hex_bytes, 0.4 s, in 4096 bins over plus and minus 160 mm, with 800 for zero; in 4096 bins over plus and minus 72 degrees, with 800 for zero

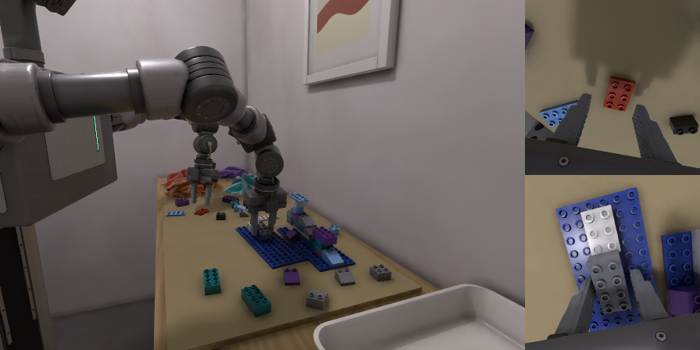R -2 316 765, -8 98 18, 91 0 41, 42. L -228 305 1003, -9 98 -19, 89 0 -45, 50. Base. Camera 361, 0 20 98, 100 1 0

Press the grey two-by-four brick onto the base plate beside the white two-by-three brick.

8088037CC8008158009EB8008008008008008008CC800800800
